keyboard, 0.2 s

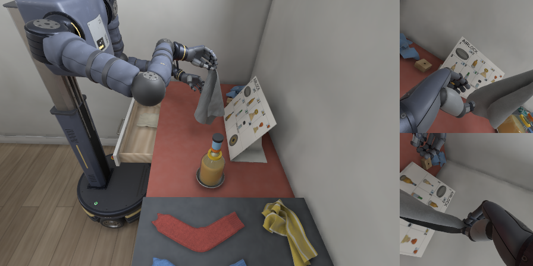R 91 412 853, 88 37 -31, 33 -1 94, 0, tips 14 43 124, 22 51 126, 4 48 125, -13 47 121, -27 49 109. L 44 611 1004, 35 21 -91, -93 0 -36, 30, tips 15 -24 124, 21 -69 125, 4 -69 125, -13 -69 122, -28 -71 109. Base. Camera 1572, 6 69 72, 100 -8 0

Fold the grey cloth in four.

R> d1 s1 i2 e3 j2 L> a3 s3 x1
